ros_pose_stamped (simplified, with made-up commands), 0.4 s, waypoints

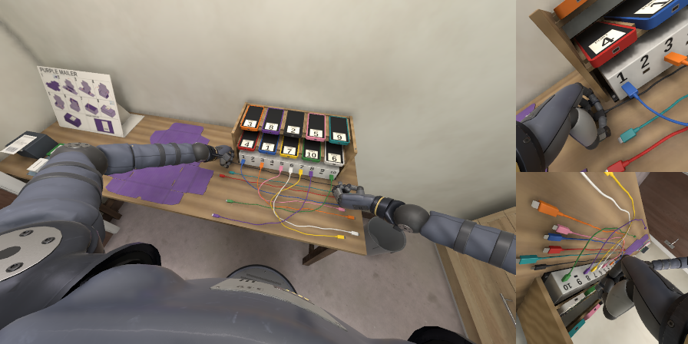R 511 -200 123, 93 32 -20, -38 76 -53, 0, tips 21 44 81, 18 47 124, 6 43 74, -10 41 66, -22 38 59. L 591 271 4, 5 -18 -98, -99 10 -6, 4, tips 18 -33 105, 18 -60 108, 7 -45 63, -10 -42 56, -22 -41 51. Base. Head 14 55. Camera 121 17 667, 56 14 -82, 24 -97 0
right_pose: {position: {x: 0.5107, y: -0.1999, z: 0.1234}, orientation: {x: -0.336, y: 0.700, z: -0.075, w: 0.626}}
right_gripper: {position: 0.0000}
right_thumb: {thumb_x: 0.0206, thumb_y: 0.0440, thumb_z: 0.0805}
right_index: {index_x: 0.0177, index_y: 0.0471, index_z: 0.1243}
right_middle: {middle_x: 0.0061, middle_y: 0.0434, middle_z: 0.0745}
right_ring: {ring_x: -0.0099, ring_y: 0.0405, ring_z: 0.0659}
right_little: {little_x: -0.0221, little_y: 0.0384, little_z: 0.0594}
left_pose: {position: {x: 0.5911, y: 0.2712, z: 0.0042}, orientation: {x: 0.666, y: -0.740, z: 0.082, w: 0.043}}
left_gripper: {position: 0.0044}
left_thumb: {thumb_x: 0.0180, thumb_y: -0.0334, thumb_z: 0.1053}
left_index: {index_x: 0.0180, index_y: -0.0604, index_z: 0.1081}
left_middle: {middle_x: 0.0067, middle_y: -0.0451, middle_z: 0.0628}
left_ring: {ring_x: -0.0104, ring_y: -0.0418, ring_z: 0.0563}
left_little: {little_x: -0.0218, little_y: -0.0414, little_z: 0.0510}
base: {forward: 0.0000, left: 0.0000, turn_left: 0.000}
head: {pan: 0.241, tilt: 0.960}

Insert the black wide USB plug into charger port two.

right_pose: {position: {x: 0.5104, y: -0.2003, z: 0.1233}, orientation: {x: -0.336, y: 0.700, z: -0.075, w: 0.626}}
right_thumb: {thumb_x: 0.0205, thumb_y: 0.0441, thumb_z: 0.0806}
right_index: {index_x: 0.0175, index_y: 0.0479, index_z: 0.1249}
right_middle: {middle_x: 0.0062, middle_y: 0.0432, middle_z: 0.0748}
right_ring: {ring_x: -0.0099, ring_y: 0.0405, ring_z: 0.0658}
left_pose: {position: {x: 0.5909, y: 0.2714, z: 0.0125}, orientation: {x: 0.666, y: -0.740, z: 0.082, w: 0.043}}
left_gripper: {position: 0.0026}
left_thumb: {thumb_x: 0.0180, thumb_y: -0.0324, thumb_z: 0.1053}
left_index: {index_x: 0.0190, index_y: -0.0564, index_z: 0.1062}
left_middle: {middle_x: 0.0067, middle_y: -0.0451, middle_z: 0.0637}
left_ring: {ring_x: -0.0103, ring_y: -0.0432, ring_z: 0.0572}
left_little: {little_x: -0.0218, little_y: -0.0414, little_z: 0.0520}
head: {pan: 0.243, tilt: 0.959}
